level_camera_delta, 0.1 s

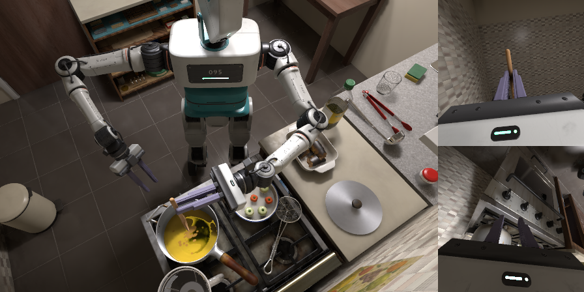R -287 1029 390, 48 78 -40, 52 11 84, 40. L -111 688 200, -89 -17 -41, -42 0 91, 11. Base. Camera 1978, -1 88 48, 100 1 0

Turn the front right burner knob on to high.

R516528503489508486500 L500499500500500500490 B500500500
